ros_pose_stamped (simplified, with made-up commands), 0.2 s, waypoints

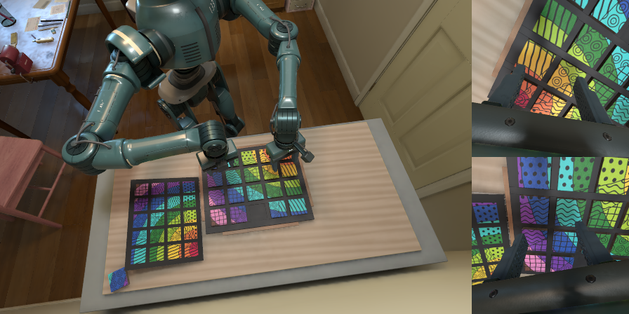R 418 -272 136, -1 -1 -100, 44 90 -1, 63. L 566 -118 109, 18 -6 -98, -43 -90 -3, 64. Base. Camera 650 -429 820, -29 29 -91, 77 64 -4
right_pose: {position: {x: 0.4176, y: -0.2716, z: 0.1362}, orientation: {x: -0.227, y: -0.974, z: 0.005, w: 0.003}}
right_gripper: {position: 0.0633}
left_pose: {position: {x: 0.5659, y: -0.1179, z: 0.1091}, orientation: {x: 0.971, y: -0.219, z: 0.097, w: 0.009}}
left_gripper: {position: 0.0643}
base: {forward: 0.0000, left: 0.0000, turn_left: 0.000}

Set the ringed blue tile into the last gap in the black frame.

right_pose: {position: {x: 0.4164, y: -0.2824, z: 0.1496}, orientation: {x: -0.226, y: -0.974, z: 0.002, w: 0.011}}
left_pose: {position: {x: 0.5651, y: -0.1156, z: 0.1235}, orientation: {x: 0.971, y: -0.219, z: 0.096, w: 0.009}}
left_gripper: {position: 0.1017}
base: {forward: 0.0001, left: 0.0000, turn_left: 0.000}
